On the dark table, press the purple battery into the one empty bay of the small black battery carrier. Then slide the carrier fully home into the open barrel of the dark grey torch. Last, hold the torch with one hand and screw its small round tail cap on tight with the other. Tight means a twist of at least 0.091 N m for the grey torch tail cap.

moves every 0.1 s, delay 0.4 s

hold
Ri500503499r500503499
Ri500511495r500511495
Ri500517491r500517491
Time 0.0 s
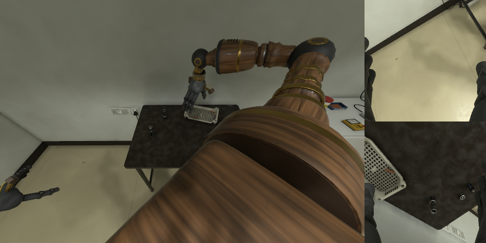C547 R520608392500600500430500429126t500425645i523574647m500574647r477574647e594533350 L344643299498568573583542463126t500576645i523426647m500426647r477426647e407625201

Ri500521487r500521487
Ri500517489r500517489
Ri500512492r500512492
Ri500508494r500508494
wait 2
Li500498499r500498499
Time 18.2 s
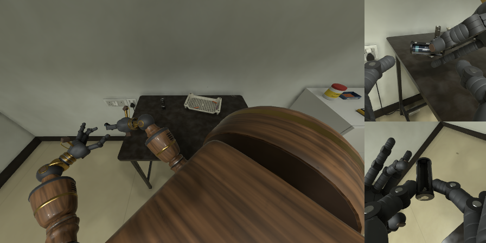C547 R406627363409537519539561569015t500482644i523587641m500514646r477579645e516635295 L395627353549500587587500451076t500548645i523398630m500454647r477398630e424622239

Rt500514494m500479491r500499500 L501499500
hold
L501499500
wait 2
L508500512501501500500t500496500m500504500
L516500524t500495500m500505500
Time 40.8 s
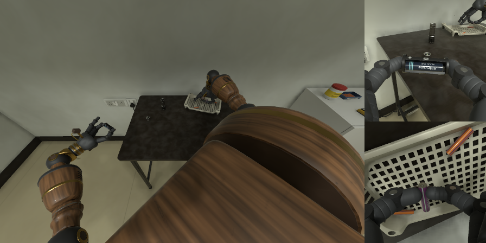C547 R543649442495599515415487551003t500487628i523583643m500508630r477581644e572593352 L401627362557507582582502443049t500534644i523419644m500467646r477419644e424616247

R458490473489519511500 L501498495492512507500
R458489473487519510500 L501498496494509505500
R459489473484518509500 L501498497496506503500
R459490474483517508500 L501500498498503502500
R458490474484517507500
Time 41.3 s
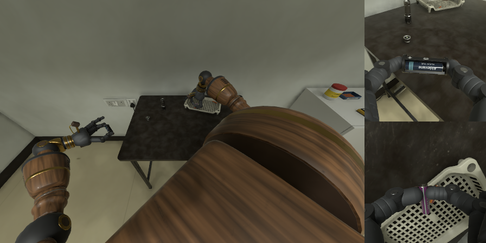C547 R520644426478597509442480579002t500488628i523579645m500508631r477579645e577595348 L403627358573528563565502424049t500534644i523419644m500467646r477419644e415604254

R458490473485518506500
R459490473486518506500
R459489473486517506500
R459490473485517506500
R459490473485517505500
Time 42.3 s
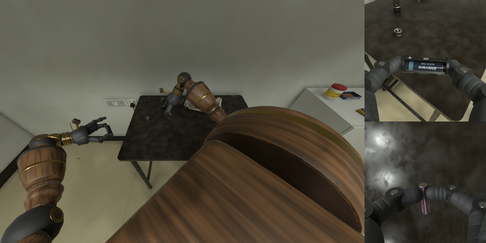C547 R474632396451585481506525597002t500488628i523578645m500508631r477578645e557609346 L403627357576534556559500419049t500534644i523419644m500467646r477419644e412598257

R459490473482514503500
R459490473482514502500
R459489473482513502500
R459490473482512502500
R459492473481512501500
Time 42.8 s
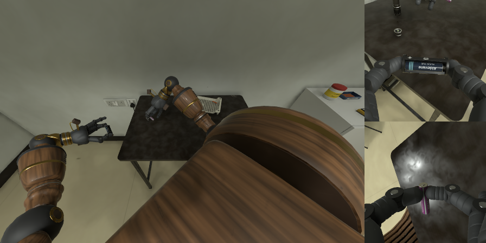C547 R451627382440574472530554579002t500488628i523578645m500508631r477578645e542616341 L403627357576534556559500419049t500534644i523419644m500467646r477419644e412598258

R459493473480512501500i500499500m500471475r500499500
R462497475484510501500
R467504477490506500500
R475506481494503500500
R485504488
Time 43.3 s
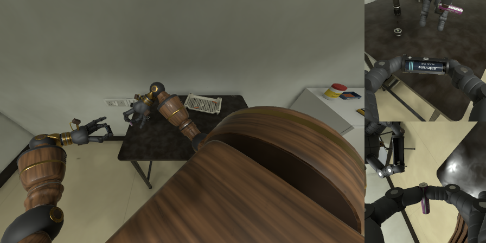C547 R428622367430561463544577546002t500488628i523578645m500508631r477578645e525621333 L403627357576534556559500419049t500534644i523419644m500467646r477419644e412598258

R494502495499501500500
R499500499
hold
hold
hold
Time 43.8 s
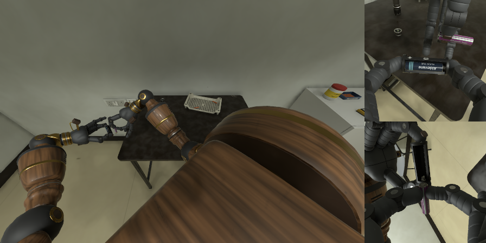C547 R414623357427555461547583530002t500488628i523577645m500508631r477577645e513624324 L403627357576534556559500419049t500534644i523419644m500467646r477419644e412598258

R491499508506503499500
R483499516512507498500
R481500514512506498500
R485501509509504499500
R490503504
R493504500501501500500
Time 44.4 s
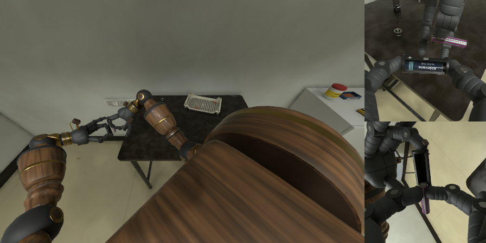C547 R411623359426558467549581533002t500488628i523577645m500508631r477577645e510624323 L403627357576534556559500419049t500534644i523419644m500467646r477419644e412598257

hold
R499500499501501500500
hold
hold
hold
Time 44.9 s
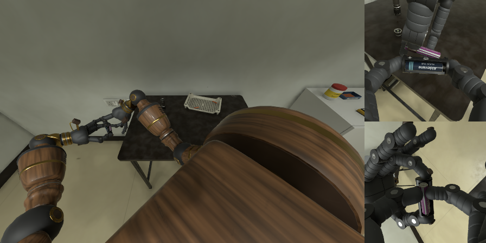C547 R404625363425562477552577538002t500488628i523577645m500508631r477577645e504622321 L403627357576534556559500419049t500534644i523419644m500467646r477419644e412598257

R499501499
R499502498
R500502498
R501501497
R501500496
R502500496
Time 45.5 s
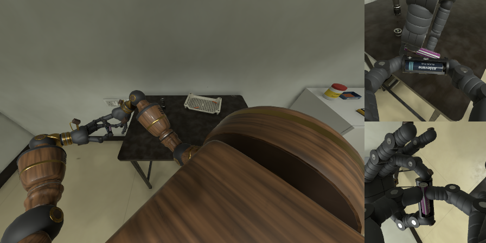C547 R404625363425562478552576539002t500488628i523577645m500508631r477577645e504622320 L403627357576534556559500419049t500534644i523419644m500467646r477419644e412598258

R503500496
R503500495
R503500495 L500498501500500500500
R503500495
R501501495498498499500 Lt500473493i500501500m500536486r500501500
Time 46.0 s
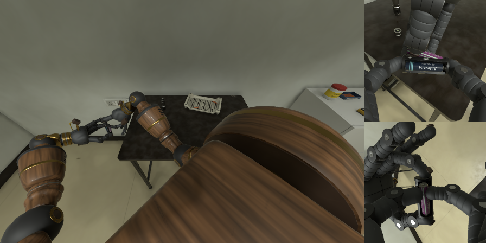C547 R404626362425562478552576539002t500488628i523577645m500508631r477577645e504623319 L403627357576534555559500419049t500534644i523419644m500467646r477419644e412598257

R500502496496496498500 Lm500534486
R499501497496495498500 Li500501500m500533487r500501500
R499502497497495498500 Li500503501r500503501
R498501498
R498501500
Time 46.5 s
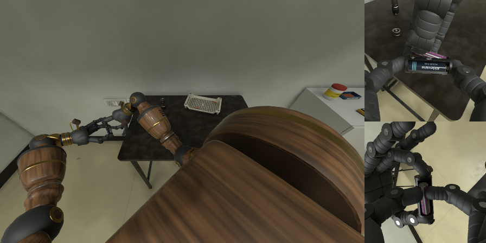C547 R405626360426563477552576539002t500488628i523577645m500508631r477577645e505624318 L404627356576534555558500419049t500537645i523419644m500471646r477419644e412598258

L500498502
hold
hold
R499501499t500514491m500476482
Rt500505497m500490495
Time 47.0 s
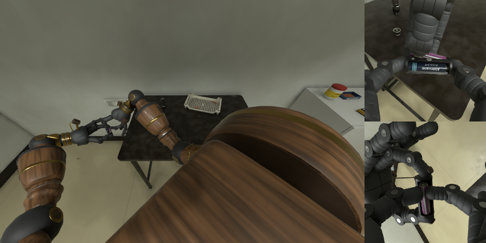C547 R404626360429563470551577539002t500488628i523577645m500508631r477577645e502621321 L403627357576534555559500419049t500537645i523422645m500471646r477422645e412598258

R499501499t500499500m500500501 L501498501
R499501500t500498500m500502500
R499500500t500497500m500503500
R499500500t500495500m500503499
R501498501t500493501i500511495m500507499r500512494
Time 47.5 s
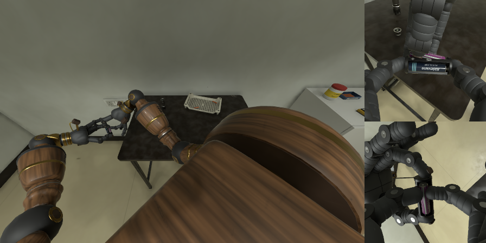C547 R404627361429563470552577538003t500488628i523577645m500508631r477577645e502621322 L403627357576534555559500419049t500537645i523423645m500471646r477423645e412598258

R502497502t500492502i500518490m500507499r500514492
R504495503t500493502m500504500r500514492
R506493504t500499501i500513491r500513491 Lt500474493m500533487
Rt500502500i500509493r500510493
R502498501i500507494m500499500r500509493
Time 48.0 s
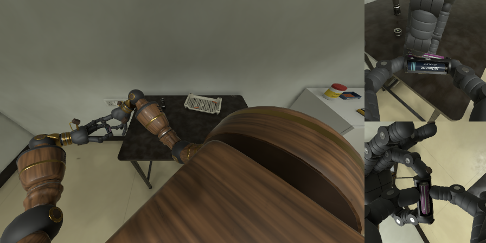C547 R404626361429563470552577538013t500483628i523583643m500514631r477583643e502620322 L403627357576534555559500419049t500536645i523423645m500469646r477423645e412598258

Ri500505496
hold
R500499500500499499500t500504500m500496500r500502498
R501499500498496498500t500504500m500495500
R501498501496493497500t500504500m500495500
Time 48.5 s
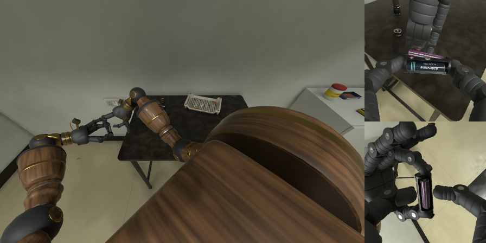C547 R406624362429563470552577538018t500481629i523600631m500516631r477600631e503620324 L403627357576534555559500419049t500536645i523423645m500469646r477423645e412598258

R501498502495492496500t500504500m500495500
R501498502496493497500m500495500
R501498500497495498500t500503500m500495500
R501499500t500504500m500495500
R501499500499499499500t500504500m500496500
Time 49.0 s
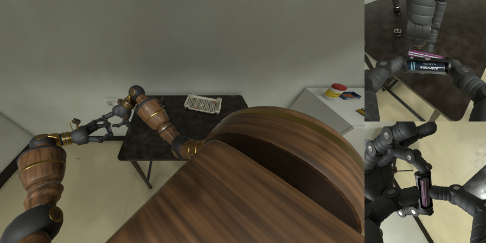C547 R406624363433564462551576539009t500485629i523603629m500511631r477602629e502617326 L403627357576534555559500419049t500536645i523423645m500469646r477423645e412598258

Rt500504500
Rt500505500
Rt500502498m500496497r500500501
Ri500495504m500495497r500497503
Rt500501498i500494505r500495504
